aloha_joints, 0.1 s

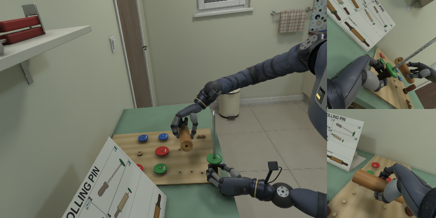R joints 43 48 -55 113 41 -47 58, 554 -105 116, 10 47 -88, 97 14 19, 40, tips 15 16 124, 24 71 126, 6 71 125, -9 40 58, -21 41 53. L joints -25 2 -21 112 -70 -1 150, 436 17 62, 56 -82 -5, -83 -56 -2, 18, tips 16 -29 124, 24 -62 125, 6 -62 125, -10 -43 56, -22 -42 50. Torso joints 729. Base. Camera 447 639 629, 21 -87 -45, -98 -17 -11
[-0.430, 0.026, -0.361, 1.963, -1.223, -0.019, 2.618, 0.19, 0.016, -0.029, 0.124, 0.024, -0.062, 0.125, 0.006, -0.062, 0.125, -0.010, -0.043, 0.056, -0.022, -0.042, 0.050, 0.756, 0.846, -0.967, 1.969, 0.721, -0.816, 1.020, 0.42, 0.015, 0.016, 0.124, 0.024, 0.071, 0.126, 0.006, 0.071, 0.125, -0.009, 0.040, 0.058, -0.021, 0.041, 0.053, 0.729, 0.000, 0.000, 0.000]

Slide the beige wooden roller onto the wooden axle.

[-0.430, 0.027, -0.361, 1.959, -1.224, -0.022, 2.617, 0.04, 0.013, -0.045, 0.119, 0.022, -0.054, 0.123, 0.005, -0.053, 0.122, -0.011, -0.043, 0.055, -0.022, -0.042, 0.050, 0.819, 0.887, -0.944, 1.938, 1.029, -0.758, 0.915, 0.27, 0.016, 0.037, 0.120, 0.023, 0.060, 0.123, 0.005, 0.062, 0.122, -0.010, 0.041, 0.057, -0.021, 0.042, 0.051, 0.729, 0.000, 0.000, -0.001]
